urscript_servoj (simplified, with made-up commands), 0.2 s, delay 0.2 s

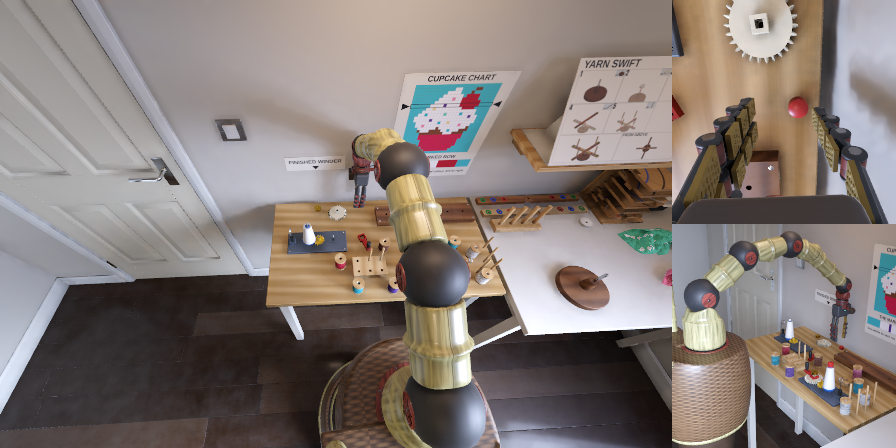R joints 1 54 18 55 0 52 -87, 795 -6 79, -1 0 -100, 100 -6 -1, 57. Torso joints 297. Base. Camera 55 182 977, 56 -7 -82, -12 -99 0
servoj([0.0097, 0.9491, 0.3190, 0.9671, 0.0059, 0.9046, -1.5235])
rq_move(144)
set_torso([0.297])
set_base([0.000, 0.000, 0.0000])

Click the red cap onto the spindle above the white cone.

servoj([0.0195, 0.9919, 0.3182, 0.9369, -0.0020, 0.8830, -1.5200])
